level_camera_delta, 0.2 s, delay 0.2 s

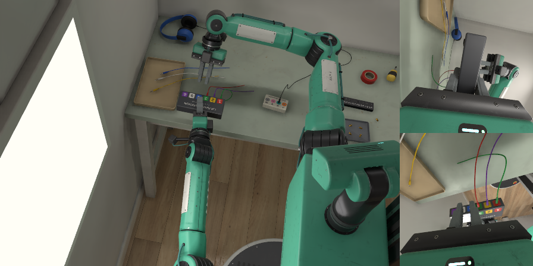R 65 1167 984, -16 87 -46, 94 0 -33, 15. L 53 1197 898, 0 0 100, -1 -100 0, 30. Camera 1314, 4 84 54, 100 -4 0

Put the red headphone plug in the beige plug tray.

R517513461498486500500 L500500500500500500470
